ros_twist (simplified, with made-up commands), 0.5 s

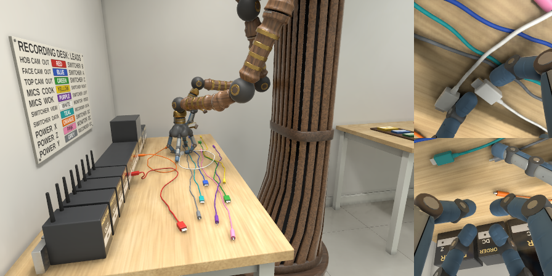R 480 -361 130, 42 0 -91, 77 52 36, 33, tips 0 -26 179, 26 0 179, 0 26 179, -26 0 179. L 487 -180 1, 0 0 -100, -97 23 0, 31, tips 0 25 162, 140 0 163, 0 -25 163, -144 0 159. Base. Camera 536 1170 436, -14 -96 -25, -99 15 -3

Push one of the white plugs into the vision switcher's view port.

right_twist: {linear: {x: 0.000, y: 0.000, z: 0.000}, angular: {x: 0.00, y: 0.00, z: 0.00}}
right_gripper: {position: 0.033}
right_thumb: {thumb_x: 0.000, thumb_y: 0.000, thumb_z: 0.000}
right_index: {index_x: 0.000, index_y: 0.000, index_z: 0.000}
right_middle: {middle_x: 0.000, middle_y: 0.000, middle_z: 0.000}
right_ring: {ring_x: 0.000, ring_y: 0.000, ring_z: 0.000}
left_twist: {linear: {x: 0.000, y: 0.000, z: 0.000}, angular: {x: 0.00, y: 0.00, z: 0.00}}
left_gripper: {position: 0.024}
left_thumb: {thumb_x: 0.000, thumb_y: 0.001, thumb_z: 0.001}
left_index: {index_x: 0.000, index_y: 0.000, index_z: 0.000}
left_middle: {middle_x: 0.000, middle_y: 0.016, middle_z: 0.000}
left_ring: {ring_x: 0.000, ring_y: 0.000, ring_z: 0.000}
cmd_vel: {linear: {x: 0.000, y: 0.000}, angular: {z: 0.000}}
